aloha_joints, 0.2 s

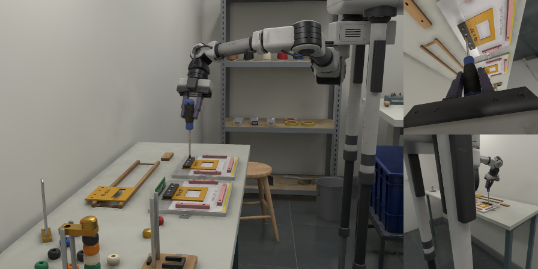R joints -75 110 97 103 103 87 71, 725 313 179, 12 52 -85, -98 19 -3, 33. Torso joints 671. Base. Camera 487 1750 425, 13 -97 -21, -99 -14 -1
[-1.310, 1.924, 1.686, 1.799, 1.797, 1.521, 1.247, 0.30, 0.671, 0.000, 0.000, 0.000]

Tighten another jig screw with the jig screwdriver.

[-1.364, 1.918, 1.672, 1.847, 1.820, 1.437, 1.400, 0.00, 0.671, 0.000, 0.000, 0.000]
